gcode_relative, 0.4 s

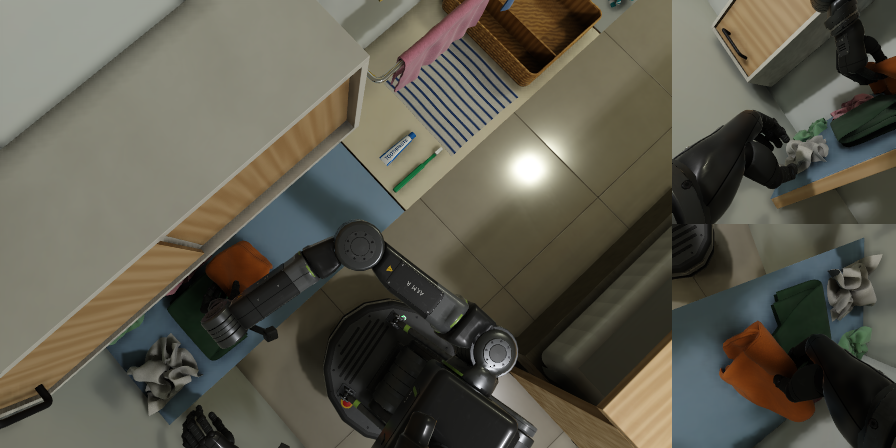R 571 -2 95, 40 -59 -70, 3 77 -63, 1, tips 19 42 123, 20 59 126, 4 56 125, -13 52 122, -28 53 109. L 446 281 83, 75 -13 -65, -64 7 -76, 34, tips 14 -22 124, 21 -71 125, 4 -71 126, -13 -72 121, -28 -74 109. Base. Camera 380 -161 1179, 7 -10 -99, -82 -58 0

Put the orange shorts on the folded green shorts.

T1 G91 G1 X3.5 Y13.8 Z-4.7 A-0.8 B0.3 C-0.1 S0.0
T2 G91 G1 X0.2 Y0.3 Z-0.2 A0.0 B0.0 C0.0 S34.0
